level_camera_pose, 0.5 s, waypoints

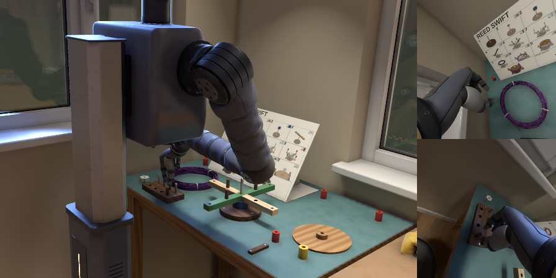R -118 583 1467, 0 100 0, -46 0 89, 9, tips 15 30 124, 15 64 126, 6 43 75, -10 40 66, -21 39 59. L -58 417 1680, 0 100 0, -57 0 -83, 10, tips 15 -29 124, 15 -65 126, 7 -44 74, -10 -40 66, -22 -39 60. Base. Camera 658, 1 28 96, 100 -4 0
R470646617500600500454500589009t500500500i500500500m500500500r500500500l500500500 L486604670500600500443500417010t500500500i500500500m500500500r500500500l500500500 B500500500

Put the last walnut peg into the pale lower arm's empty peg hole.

R471653617500600500454500589010 Lt500501500m500501499
